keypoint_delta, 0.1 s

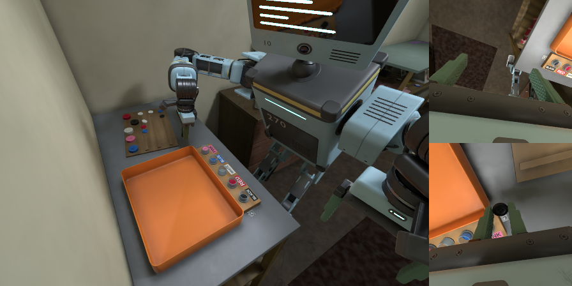R -115 527 673, -9 100 -2, -35 -1 93, 27. L 253 329 144, 0 100 -1, -62 1 78, 110. Base. Camera 628, 2 65 76, 100 -3 0

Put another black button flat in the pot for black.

R533500459504500506507500496 L500500500500500500500501500 B500500500
